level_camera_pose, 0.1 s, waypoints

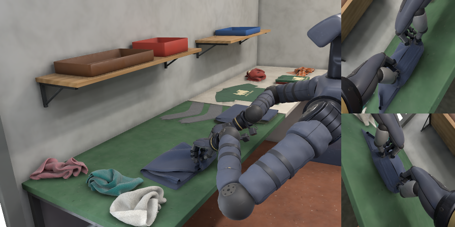R 162 601 1271, -28 94 19, -96 -28 -5, 0, tips 15 56 117, 23 58 126, 3 57 125, -13 51 122, -28 52 109. L 94 602 1170, -28 94 19, 42 30 -86, 0, tips 14 -53 118, 22 -61 127, 2 -58 126, -13 -50 122, -27 -52 109. Base. Camera 647, -2 32 95, 100 5 0
R540650568472594519404472495000t500500500i500500500m500500500r500500500l500500500 L524650542472594519542530414000t500500500i500500500m500500500r500500500l500500500 B500500500

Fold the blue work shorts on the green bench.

R541650567t501494503i498492497m501498499r500506500l500506500 L523650543t502503501i499512496m502504497r500495500l500495500
